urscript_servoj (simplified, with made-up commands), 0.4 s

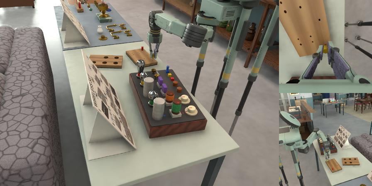R joints -50 105 80 140 73 84 8, 505 -117 64, 0 -1 -100, -99 15 0, 12. Torso joints 615. Base. Camera 1056 1072 727, -29 -75 -60, -94 34 3
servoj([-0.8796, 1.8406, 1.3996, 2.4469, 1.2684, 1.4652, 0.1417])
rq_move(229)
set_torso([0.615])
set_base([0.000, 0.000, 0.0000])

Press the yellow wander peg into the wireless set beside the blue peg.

servoj([-1.0757, 1.8574, 1.1365, 2.3872, 1.0577, 1.6367, 0.3229])
rq_move(242)
set_base([0.000, 0.000, 0.0001])
